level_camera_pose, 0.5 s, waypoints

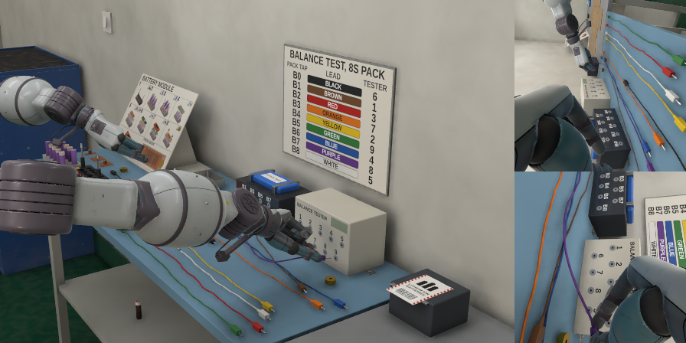R 125 687 1437, 79 61 0, 6 -8 100, 0, tips 20 45 153, 27 70 155, 9 56 79. L -330 600 1879, 69 61 39, -55 9 83, 5, tips 21 -40 153, 24 -76 155, 8 -55 93. Base. Camera 763, 0 32 95, 100 0 0
R531672609579561500506492600000t500500500i500500500m500500500 L417650720569561539445509583005t500500500i500500500m500500500 B500500500

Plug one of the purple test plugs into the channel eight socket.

R527674612577560520480492598000t507521493i501480492 Lt500501499m500501500
